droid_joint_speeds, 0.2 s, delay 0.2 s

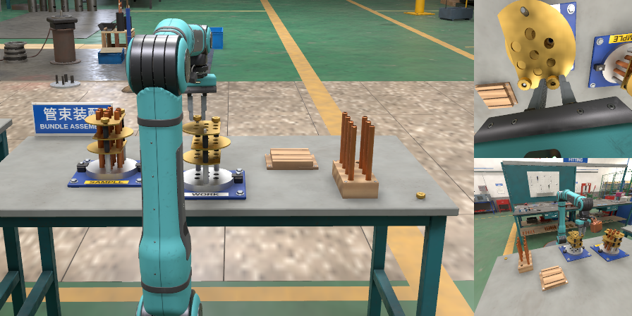R joints 24 -5 103 0 82 -12, 558 -220 205, 1 0 -100, 21 98 0, 25. Base. Camera -1176 277 680, 89 -32 -32, -34 -94 0

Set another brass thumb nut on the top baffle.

[-0.01, 0.00, 0.00, -0.01, 0.00, 1.96, 1.00, 0.000, 0.000, 0.00]
